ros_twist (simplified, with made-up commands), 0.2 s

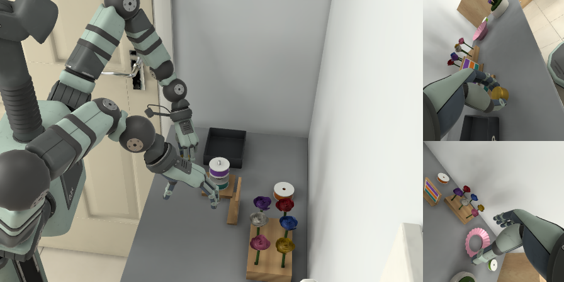R 412 -103 305, 0 0 -100, 100 0 0, 81, tips 13 -10 103, 18 89 104, 3 90 105, -11 90 102. L 363 283 65, -1 0 -100, -47 89 1, 25, tips 13 -19 104, 20 -57 105, 5 -58 105, -8 -36 47. Base. Camera 483 -871 1112, -3 76 -65, 100 4 1

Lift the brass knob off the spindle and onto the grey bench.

right_twist: {linear: {x: 0.000, y: 0.000, z: 0.000}, angular: {x: 0.00, y: 0.00, z: 0.00}}
right_gripper: {position: 0.081}
right_thumb: {thumb_x: 0.000, thumb_y: 0.000, thumb_z: 0.000}
right_index: {index_x: 0.000, index_y: 0.000, index_z: 0.000}
right_middle: {middle_x: 0.000, middle_y: 0.000, middle_z: 0.000}
right_ring: {ring_x: 0.000, ring_y: 0.000, ring_z: 0.000}
left_twist: {linear: {x: -0.002, y: 0.006, z: -0.130}, angular: {x: 0.00, y: 0.00, z: 0.00}}
left_gripper: {position: 0.010}
left_thumb: {thumb_x: 0.000, thumb_y: 0.000, thumb_z: 0.000}
left_index: {index_x: 0.000, index_y: 0.000, index_z: 0.000}
left_middle: {middle_x: 0.000, middle_y: 0.000, middle_z: 0.000}
left_ring: {ring_x: 0.000, ring_y: 0.000, ring_z: 0.000}
cmd_vel: {linear: {x: 0.000, y: 0.000}, angular: {z: 0.00}}
